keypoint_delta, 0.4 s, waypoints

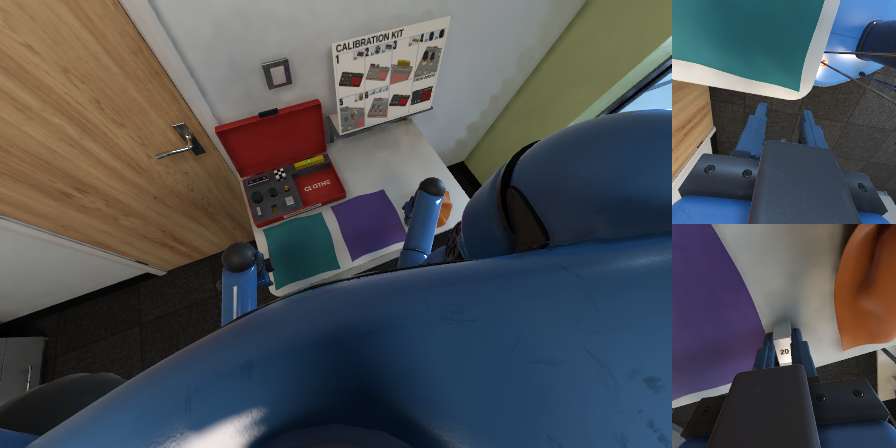R 295 833 388, 0 100 0, 98 0 18, 20. L -226 753 149, 0 100 0, 37 0 -93, 40. Base. Head -22 66. Camera 864, 0 91 41, 100 0 0

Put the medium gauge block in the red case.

R496447500509499501492499498 L500500500500500500500500500 B500500500
